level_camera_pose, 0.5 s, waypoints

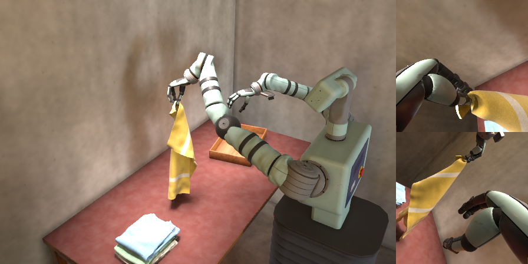R 161 729 1494, -48 87 -15, -83 -50 -26, 50, tips 13 8 104, 18 71 105, 4 71 105. L -106 613 1326, -17 97 -15, 97 14 -18, 0, tips 9 -30 106, 18 -40 105, 3 -42 106. Base. Camera 1151, -1 50 87, 100 2 0
R540682623452587485417450474050t500500500i500500500m500500500 L473653582483597485597514482000t500500500i500500500m500500500 B500500500

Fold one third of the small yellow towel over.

Ri500501500 Lt507474490i498513494m502507496
